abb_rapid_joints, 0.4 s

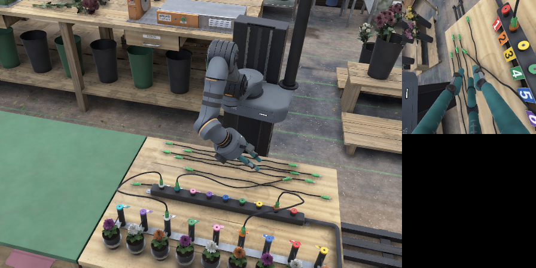R joints 10 -12 33 118 18 73 17, 421 143 923, -41 53 -75, 86 49 -13, 26. Torso joints 733. Base. Camera 1415 286 1861, -73 -27 -63, -36 93 2
MoveAbsJ [9.8,-12.2,33.4,118.4,17.8,72.7,17.0], vmax, fine, tool0;
g_MoveTo 26.0;
Set_torso [733.5];
Set_base [0.0,0.0,0.0];

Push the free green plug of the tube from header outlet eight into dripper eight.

MoveAbsJ [5.7,-10.9,44.0,119.6,29.6,71.2,20.2], vmax, fine, tool0;
